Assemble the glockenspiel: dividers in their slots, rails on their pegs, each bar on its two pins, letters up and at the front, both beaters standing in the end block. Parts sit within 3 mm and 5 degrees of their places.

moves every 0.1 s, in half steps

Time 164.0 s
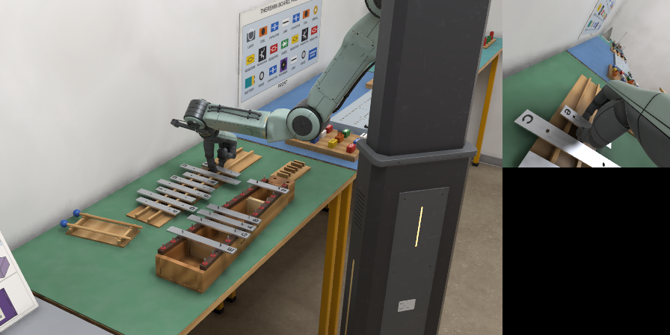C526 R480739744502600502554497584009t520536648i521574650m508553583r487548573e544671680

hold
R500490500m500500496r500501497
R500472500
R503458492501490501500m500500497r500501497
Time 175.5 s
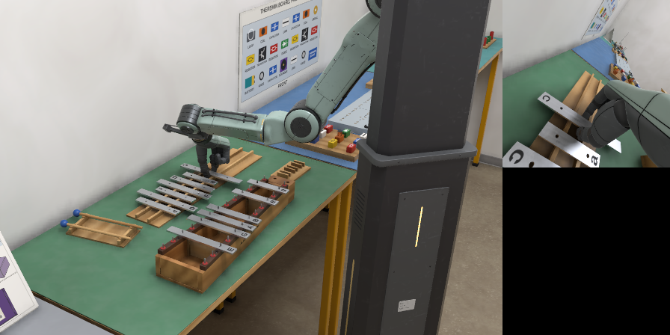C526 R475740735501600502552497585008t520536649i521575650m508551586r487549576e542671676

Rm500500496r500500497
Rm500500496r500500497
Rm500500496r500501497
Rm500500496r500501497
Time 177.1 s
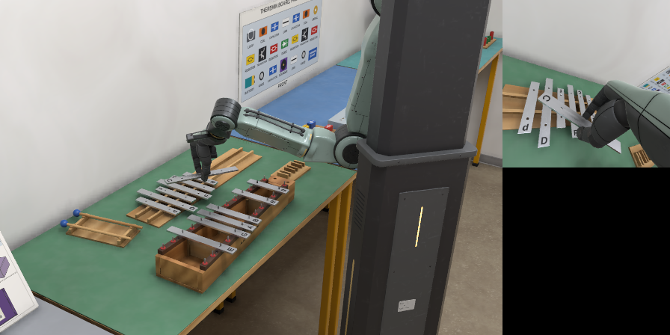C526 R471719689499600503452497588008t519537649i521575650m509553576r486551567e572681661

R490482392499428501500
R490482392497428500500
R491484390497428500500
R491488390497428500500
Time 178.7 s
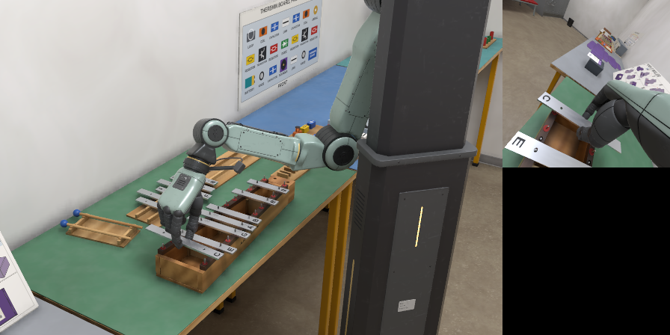C526 R466717597498600499445499417008t519537649i521575650m509553576r486551567e560679652

R500522482497488500500
hold
R501502499497500500500
R500500500
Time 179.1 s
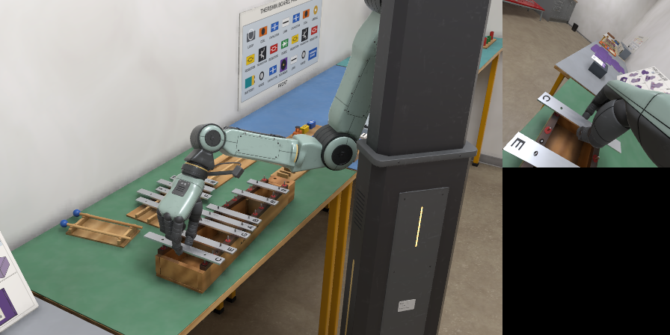C526 R466720596499600498447498415008t519537649i521575650m509553576r486551567e559678651

hold
hold
hold
R500502500
R501506501
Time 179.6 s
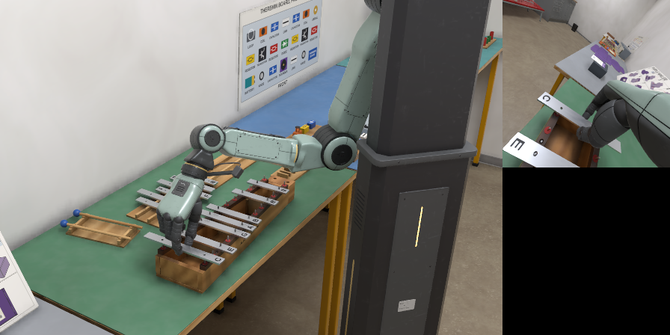C526 R466720596499600498447497415008t519537649i521575650m509553576r486551567e559678651

R501508501
R500510500
R500512500
R500512500
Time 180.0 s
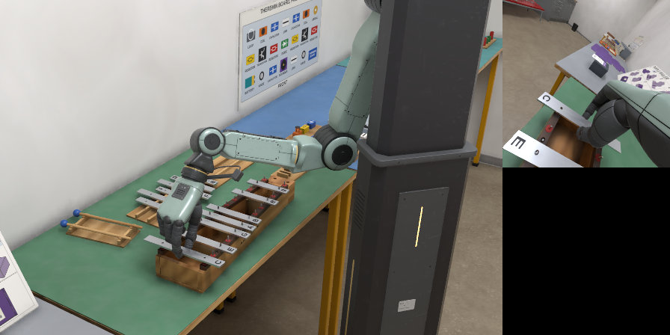C526 R466722596499600498447498415008t519537649i521575650m509553576r486551567e559678651

R500510500
R500508500
hold
hold
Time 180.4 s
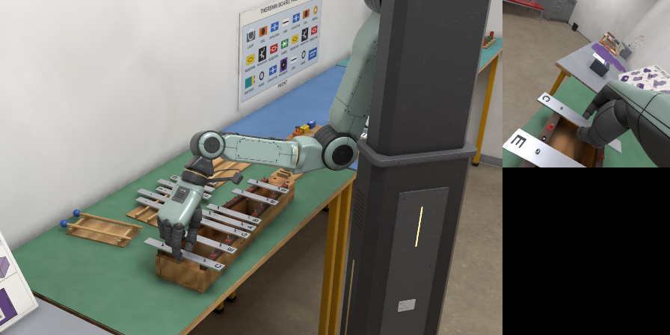C526 R466724596499600498447498415008t519537649i521575650m509553576r486551567e559678651

hold
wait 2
R500500500t501506499i501495499
Rt500501500i500499500
Rt500499500i500501500
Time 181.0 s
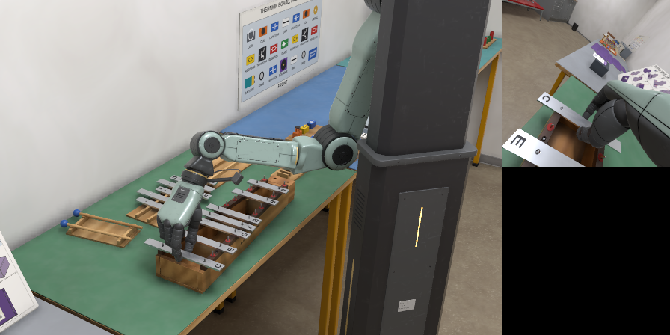C526 R466724596499600498447497415010t519536649i521575651m509553576r486551567e559678651

hold
Rt500499500i500501500
Rt500499500i500501500
Rt500496500i499504500
hold
Rt500498500m500500502r500499503
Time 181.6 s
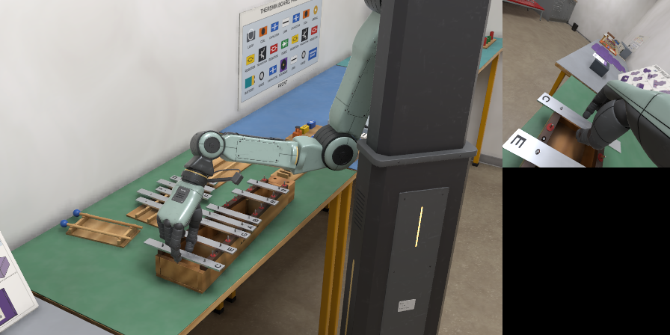C526 R466724596499600498447497415016t519532649i520579651m509553576r486551567e559678651

Rt501500500m500499507r500498507
R501490501r500497508
R501472501m499499506r500498508
R498460507t500501500r500499505
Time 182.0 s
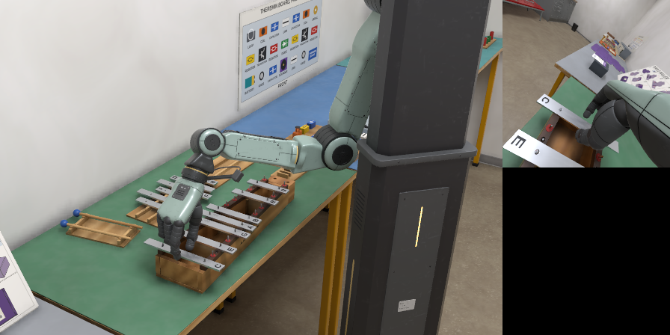C526 R466721596499600498447497415016t520532649i520581651m508552582r487548576e559678651

R493456519m500500503r500500504
R484466546m500500503
R476480575
R469490597m500500503
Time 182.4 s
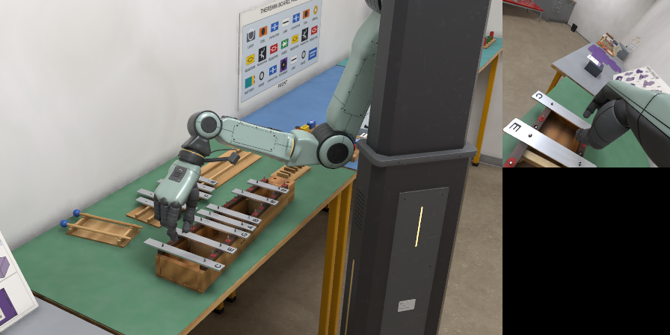C526 R462714606498600498447497415015t520533649i520581651m508552586r487548579e557678654

R465496608501500499500m500500503
R463502613
R462506611m500501502
R465512611
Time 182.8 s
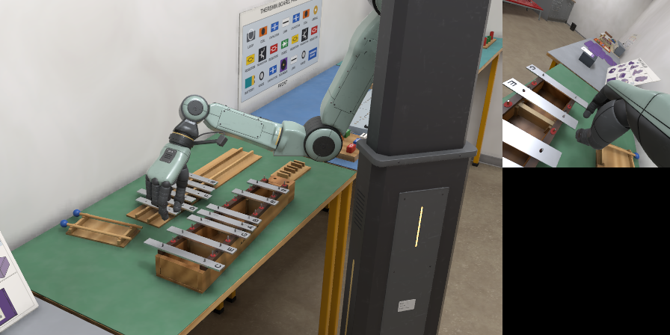C526 R454714631499600498447497415015t520533649i520581651m508552588r487548580e551676660

R465516611
R466524610
R468528609
R469534607
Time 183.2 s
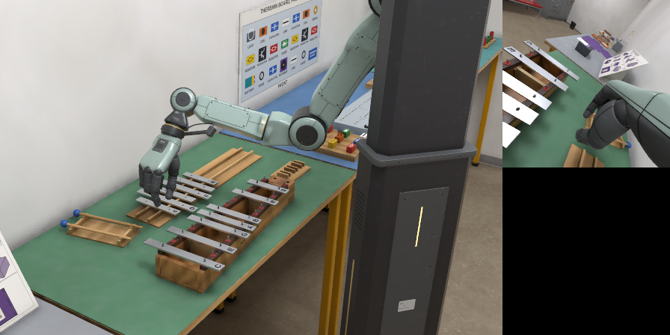C526 R446719655499600497447497415015t520533649i520581651m508552589r487548580e542672669

R470538604
R472540595
R477540579
R485538553
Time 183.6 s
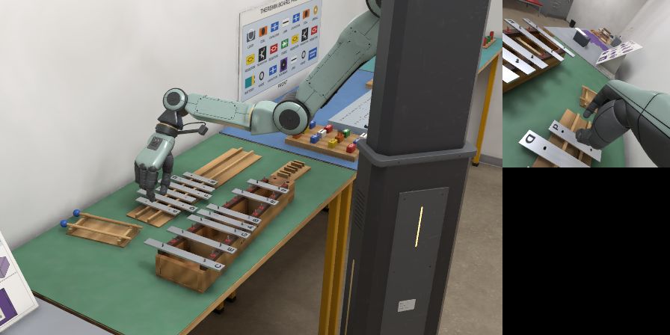C526 R440729676500600497447497415015t520533649i520581651m508552589r487548580e533665679

R491530526
R495520510
hold
hold
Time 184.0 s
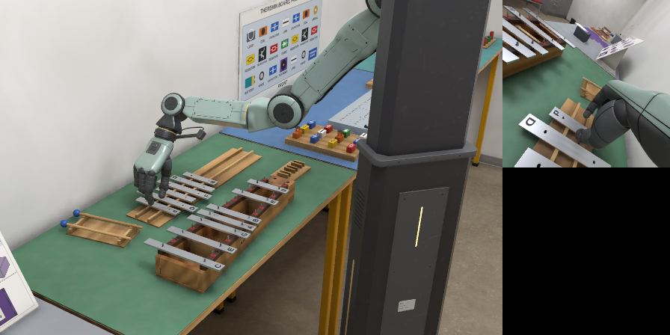C526 R439733680499600498447498415015t520533649i520581651m508552589r487548580e531663681

hold
hold
R503508500499500501500
R501516501
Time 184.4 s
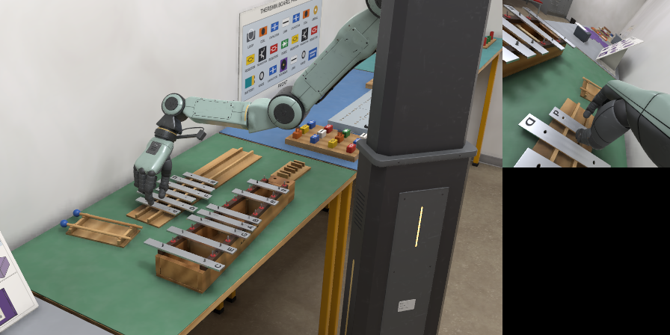C526 R439734680499600498447497415015t520533649i520581651m508552589r487548580e531663681

R501518501
R500516500
R497516497
R496512496
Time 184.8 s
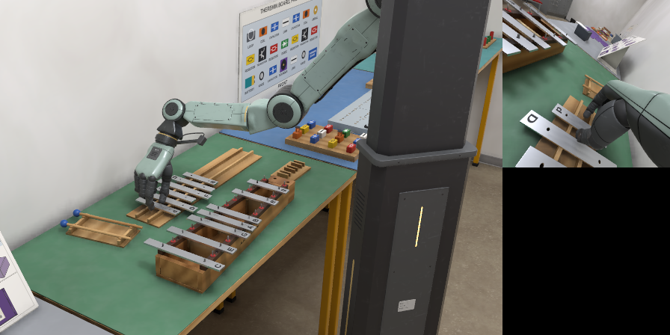C526 R439738680499600497447497415015t520533649i520581651m508552589r487548580e530662681

R497508497
R497506497
hold
hold
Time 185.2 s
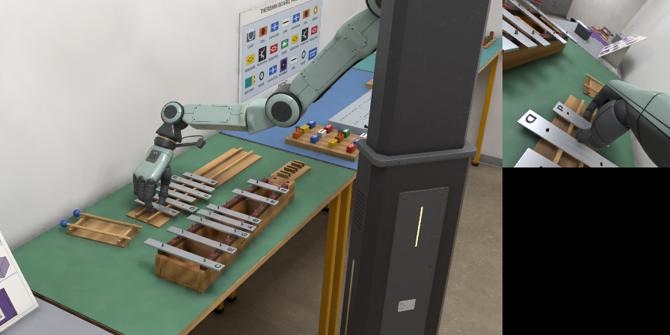C526 R438739679499600497447497415015t520532649i520581651m508552589r487548580e529662681

hold
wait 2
Rt500504500i501494500
Rt500506500i501493500
Ri501492500
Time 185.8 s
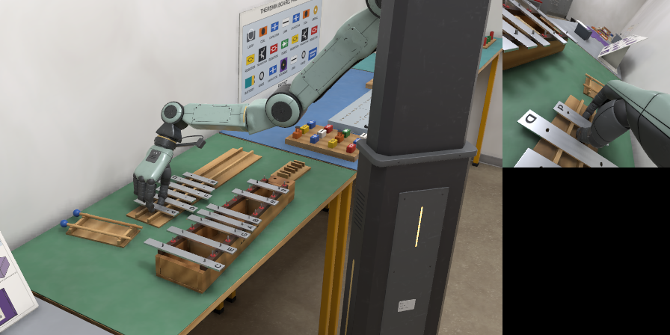C526 R438739679498600497447497415010t520536649i521576651m508552589r487548580e529662681

Rt500501500
Rt500504498i501494498
Rt500508498i501491497m500500497r500500497
Rt501512496i502489496m500500496r500500496
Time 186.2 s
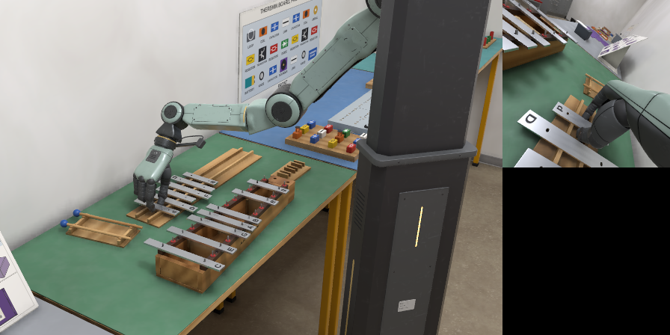C526 R438739679499600497447497415009t519535649i521574650m508553588r487548578e529662681

Rt501512497
Rt502512497m500500496r500500497
Rm500500496r500500497
Rm500500496r500500497
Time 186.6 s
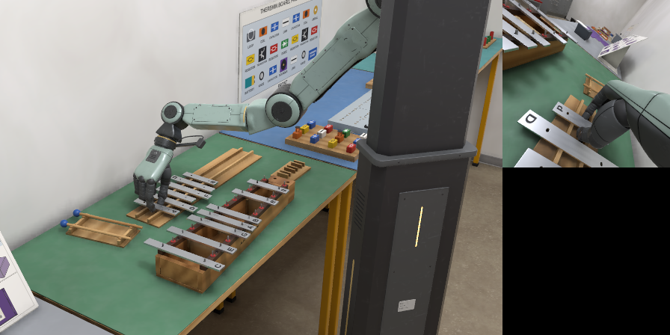C526 R438739679498600497447497415008t519536649i521574650m508553583r487548574e529662681

Rm500500496r500501497
Rm500500496r500501497
R501490499
R503472500m500500497r500501497
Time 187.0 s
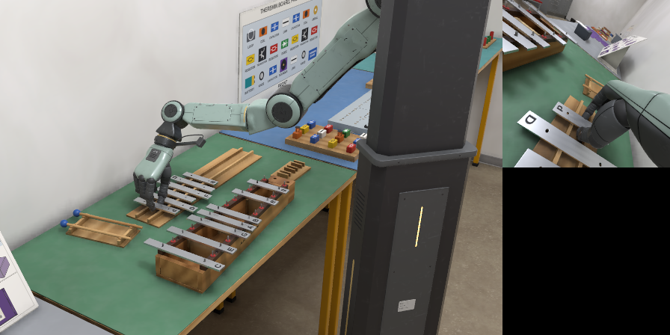C526 R438738679498600497447497415008t519536649i521574650m508553578r487549571e530662681

R511454498
R524444494m500501498r500501498
R542444490
R557448486499500499500m500501499r500501499
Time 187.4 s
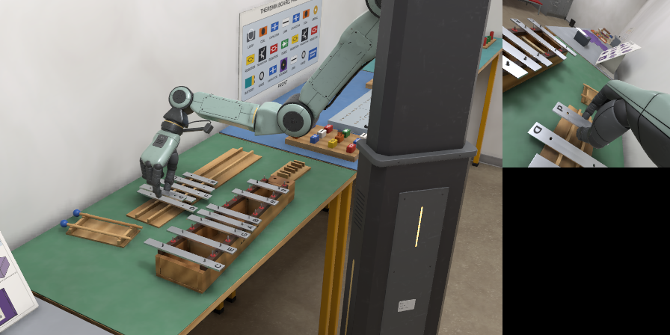C526 R445725678498600498447497415009t520536649i521574650m508554576r486551568e537668679

R568454483499500496500
R578458479
R589464477497502497500
R599470473
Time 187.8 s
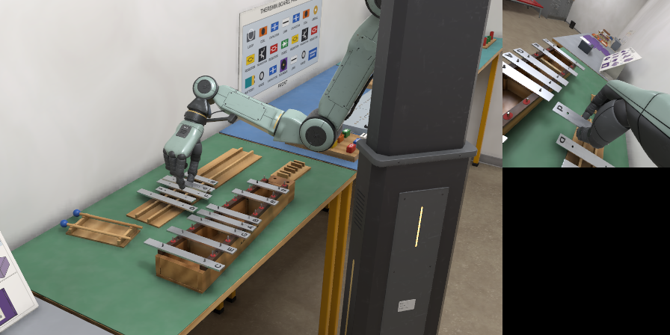C526 R463716673499600497446497416009t520536649i521574650m508554576r486551568e552676674

R610478470
R617488466
R621498465499500499500
R617506466500502500500
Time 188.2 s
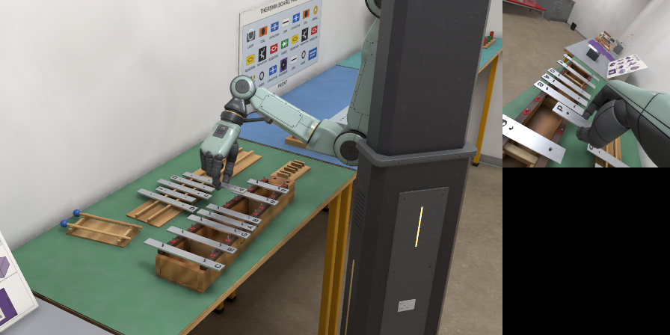C526 R489714666498600497446497416009t520536649i521574650m508554576r486551568e575682665

R601514469
R579520475
R548526484
R522526494
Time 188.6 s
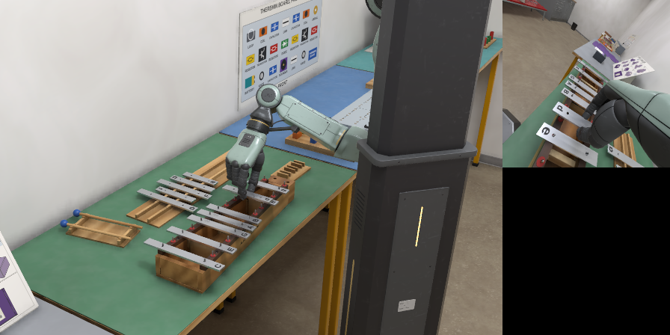C526 R504718662498600497445497416009t520536649i521574650m508554576r486551568e593682658

R507516499
R500506500500500500500
hold
hold
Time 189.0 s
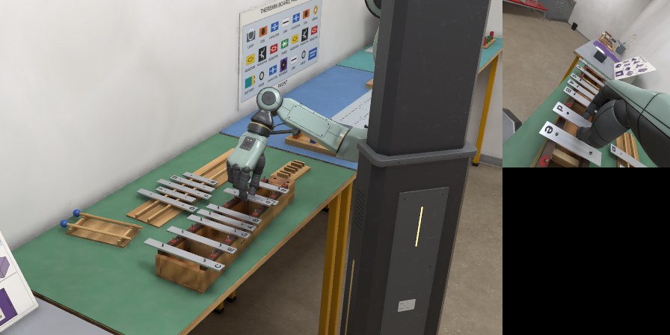C526 R504720662498600497445497416009t520536649i521574650m508554576r486551568e594682657

hold
R500500500501500499500
R499502499507500496500
R500504497513498494500
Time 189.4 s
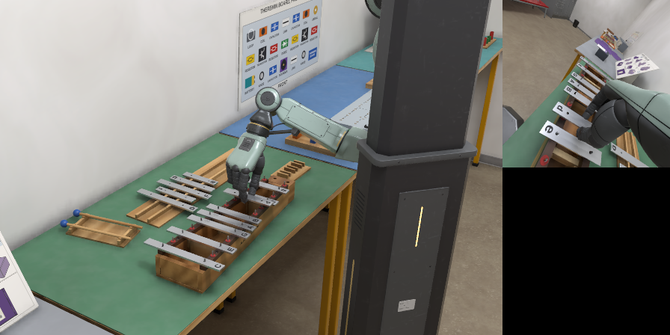C526 R504720662500600501445501416009t520536649i521574650m508554576r486551568e594682657

R499506496515498492500
R497508497513500491500
R499510499509500495500t503511497
R500508500
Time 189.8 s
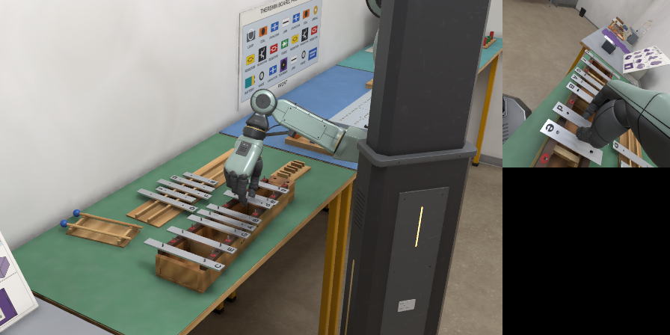C526 R504722662505599510446511416009t520536649i521574650m508554576r486551568e593682658

R501504499
hold
hold
R500500500
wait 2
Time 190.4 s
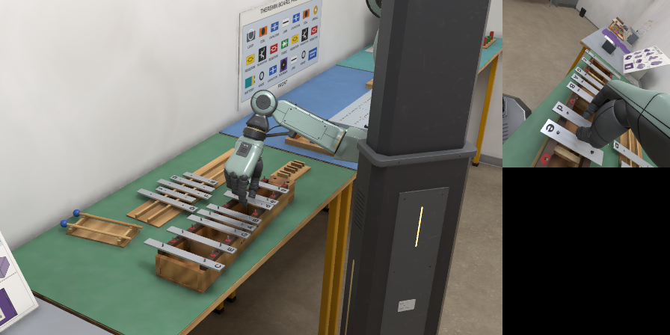C526 R504723661504599510446510416009t520536648i521574650m508554576r486551568e593682658

R500500500500502500500t501506499i500495499
Rt501500500i500499500
Rt500499500i500501500
hold
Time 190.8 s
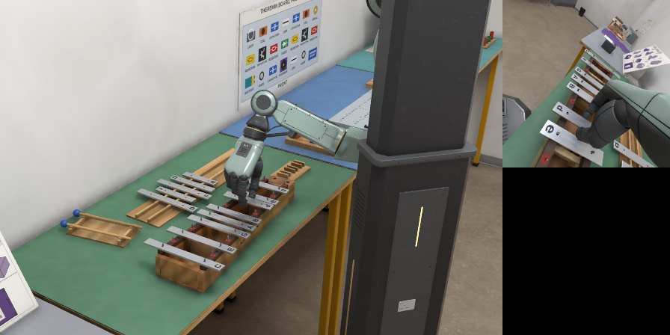C526 R504723661504599509446510417011t520535649i521576651m508554576r486551568e593682658

Rt500499500i500501500
Rt500498500
Rt500496500i499503500
Ri500503499
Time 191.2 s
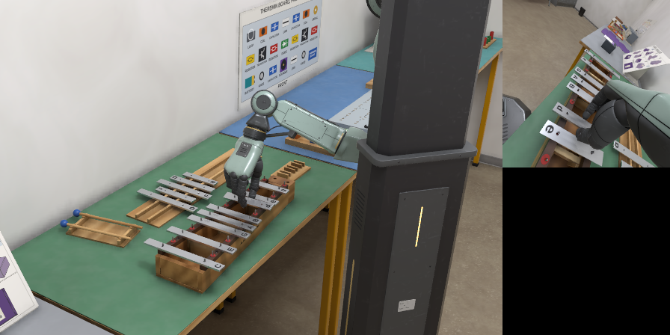C526 R504723661504599509445510417013t520534648i521577651m508554576r486551568e593682658

Rt501495500
Ri500501500
R501490501t501495500
R501472501t500495501
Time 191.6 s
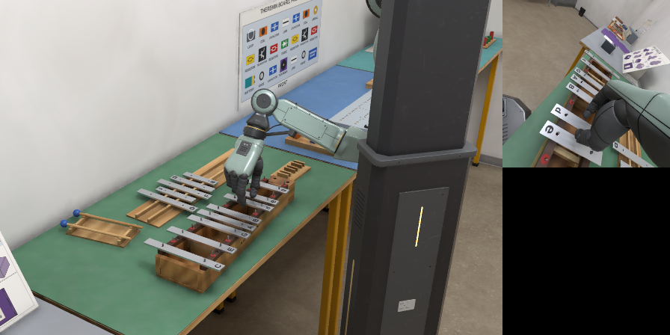C526 R504721662504599510445510417017t521530648i521579650m508554576r486551568e593682658

R495462510499500501500t500498501m500499502r500499502
R486464526498502504500t499502501i500501500m500499507r500498506
R471474552498502504500m500498509r500499506
R460486576498502507500t499503500m500499508r500499507
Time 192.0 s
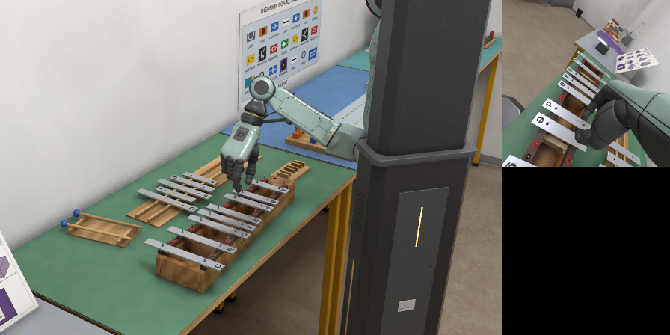C526 R499714670501600508444507417016t520531649i521580650m509552583r487550573e587683660

R452498591498500510500i499500500m499501504r500499506
R449508599498500510500m499500503r500499505
R449516599499500508500m500500503
R450522598502500509500m500500503
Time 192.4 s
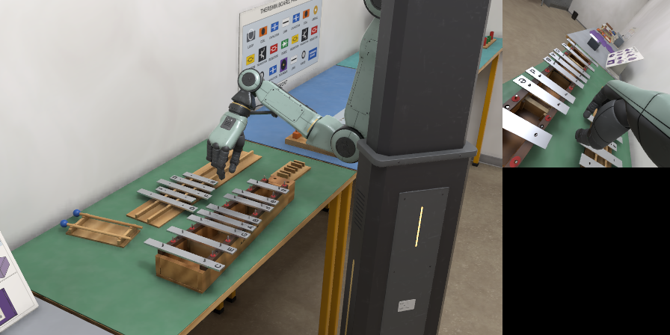C526 R488716691494600506444501417015t520532649i520581650m508552588r487549579e574681669

R449526596502498509500r500500501
R448530595502496509500
R449534593502498509500m500500501
R449536590504498507500
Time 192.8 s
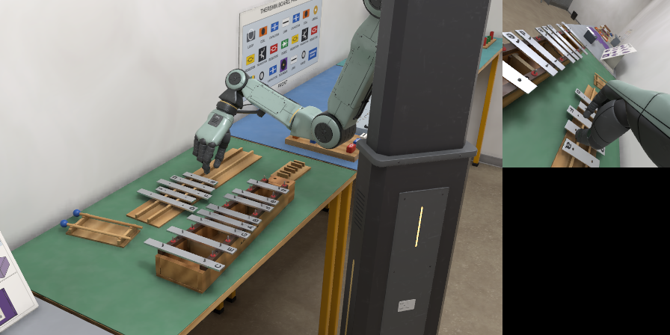C526 R476724712488599506446498416015t520532649i520580650m508552589r487549580e562677681

R454538581504498507500
R463538567504498507500
R475534544
R487528522503498503500
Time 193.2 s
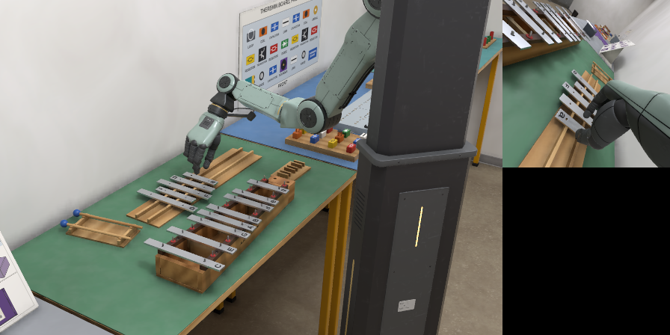C526 R468731725484599506447497415015t520532649i520580650m508552589r487549580e553671692

R495520507
hold
hold
hold
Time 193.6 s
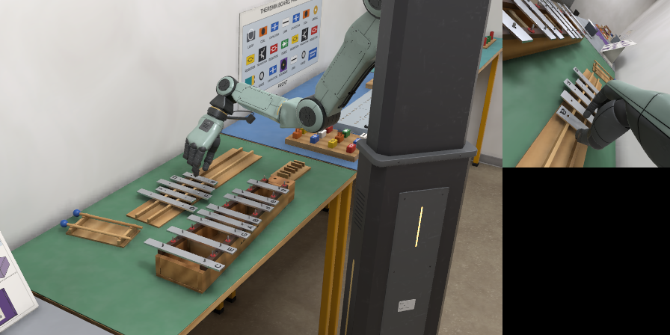C526 R468733726484598507448497415015t520532649i520580650m508552589r487549580e552671693

hold
R499508499
R499518499
R499518499
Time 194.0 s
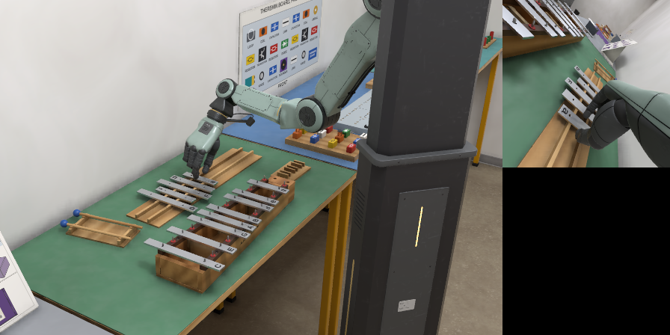C526 R468736726484598507448497415015t520532649i520580650m508552589r487549580e552671693

R500516500
R501514501
R501512501
R501510501
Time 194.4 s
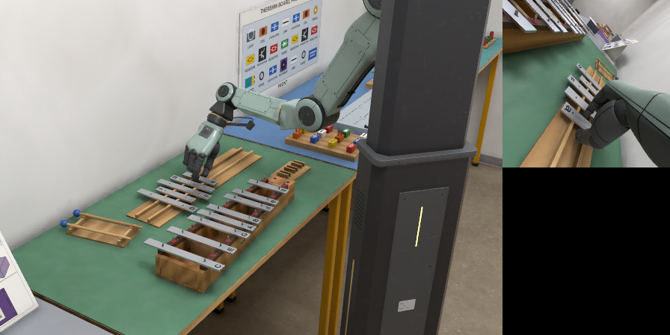C526 R468739726484598507448497415015t520532649i520580650m508552589r487549580e552670693

R501508501
hold
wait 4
Rt500504500i501495500
Rt500506500i501494500
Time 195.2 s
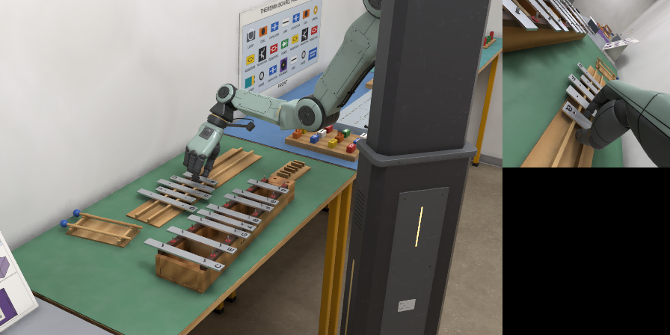C526 R468739726484598507448497415014t520533649i520580650m508552589r487549580e551670693

Ri501493500
Rt499505500
Rt500503499i501495499
Rt500507497i501492497m500500497r500500497
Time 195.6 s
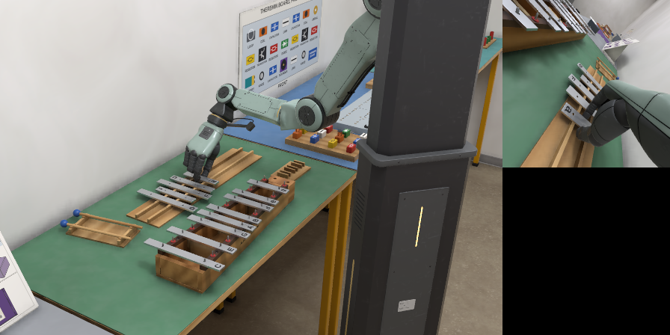C526 R468739726484598507448497415009t520536649i521576651m508552589r487549580e551670693

Rt501510496i502489496m500500496r500500496
Rt501511497i501490497
Rm500500496r500500497
Rm500500496r500500497
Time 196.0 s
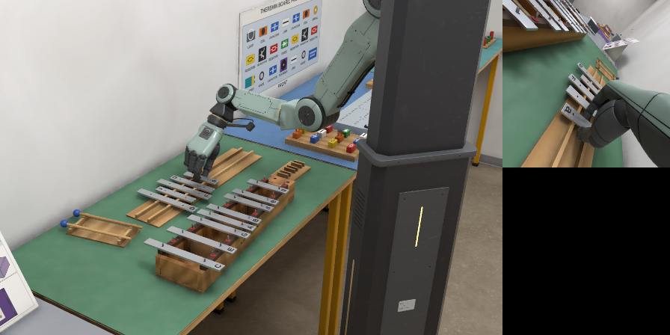C526 R468740726484598507448497415008t520537648i521575650m508552585r487549576e551670693

Rm500500496r500500497
Rm500500496r500501497
Rm500500496r500501497
R500490500
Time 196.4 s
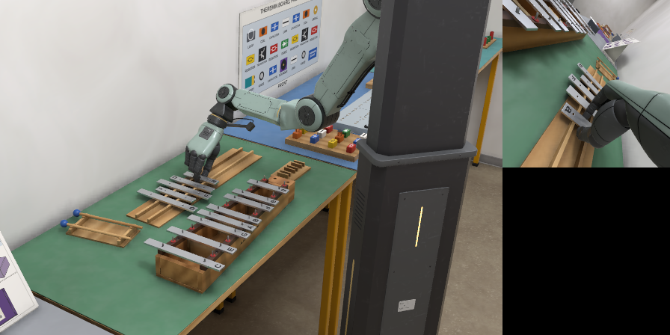C526 R468740726484598507448497415008t520537648i521575650m508553580r487550572e551670693

R500474500m500500497r500501497
R510458494
R528448483m500501498r500501497
R548446473499500499500
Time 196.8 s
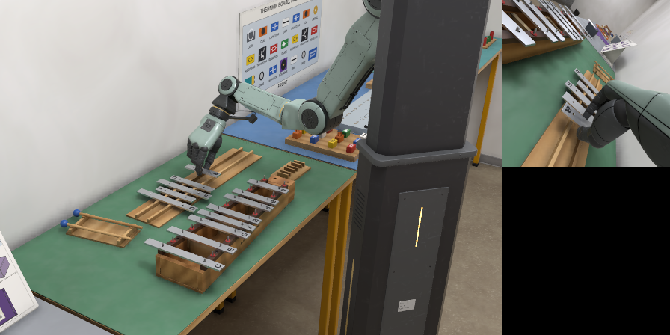C526 R471731724483598507448498415008t520537648i521575650m508553577r486551569e555672690

R566450463
R575452455497500497500
R584452450
R592456447497500500500
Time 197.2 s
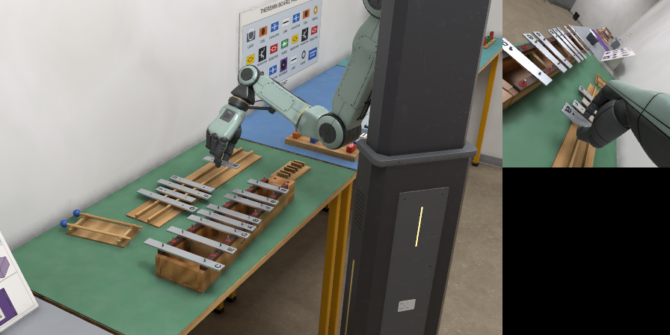C526 R487720715484599507447497415009t520537648i521575650m508554576r487551567e567679680

R597470444499500501500
R600484441500502500500
R601496440500500500500
R597502444
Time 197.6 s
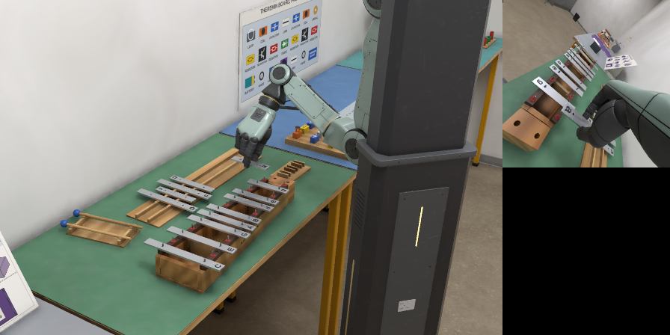C526 R509715703482598508447497415009t520537648i521575650m508554576r487551567e584683664

R584510453497498497500
R562516464
R537524478499498496500
R516524491
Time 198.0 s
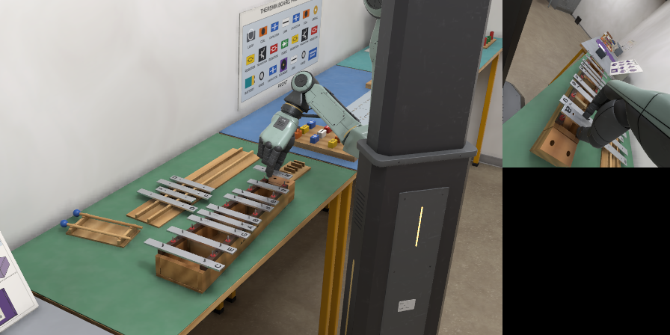C526 R523718695483598507448497415009t520537648i521575650m508554576r487551567e593682652

R506514498
hold
hold
hold
hold
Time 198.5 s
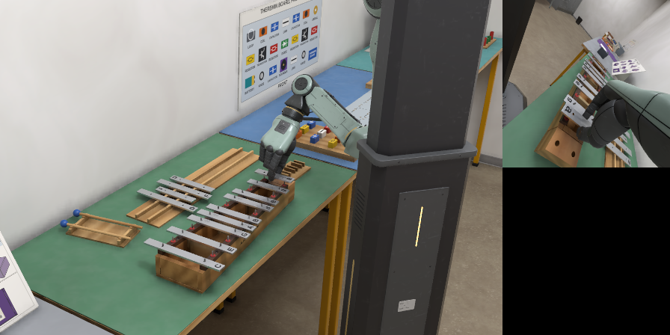C526 R524720694484598506448497415009t520537648i521575650m508554576r487551567e593682651

R501504501494498502500
R501508501491498505500
R501508501491500505500
R501508501493500504500
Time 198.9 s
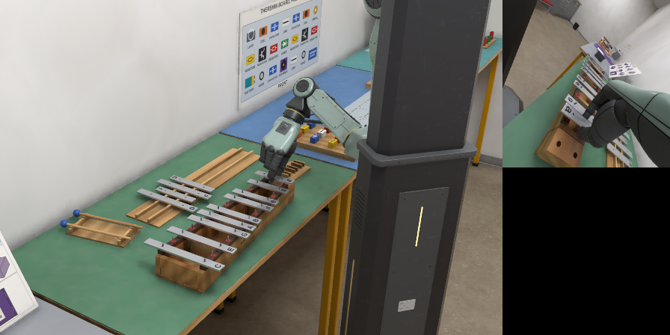C526 R524721694481598500449490415009t520537648i521575650m508554576r487551567e593682652

R501510501
R500512500499500501500
hold
R500502500
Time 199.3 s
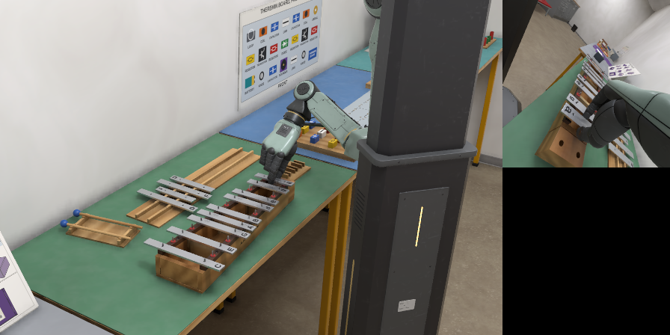C526 R524723694480598499449488415009t520536649i521574650m508554576r487551567e592682652

hold
hold
hold
R500500500500502500500t501505499i501495499
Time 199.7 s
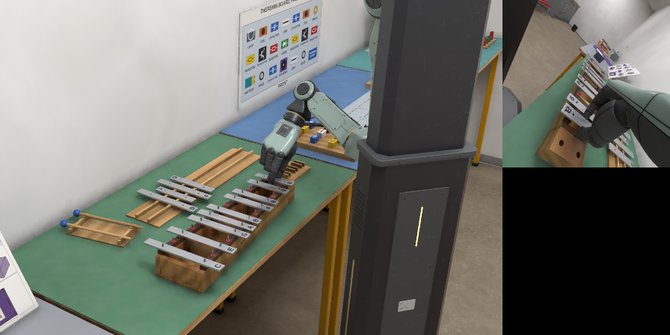C526 R524723695480598499449489415009t520536649i521574650m508554576r487551567e592682652

Rt500501500i500499500
Rt500499500i500501500
hold
Rt500499500i500502500
